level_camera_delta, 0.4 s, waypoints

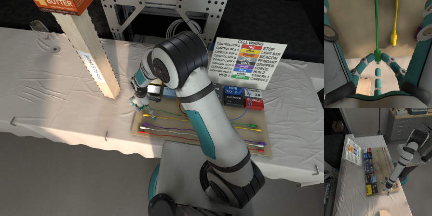R -122 816 443, -6 100 2, -92 -5 -40, 111, tips 0 -118 127, 112 -36 129, 10 8 143, -35 49 147, -13 -6 144. Base. Camera 869, 0 88 47, 100 0 0

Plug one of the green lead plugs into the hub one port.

R471434534499497495485t500500500i500500500m491493493r500500500l512507492 B500500500
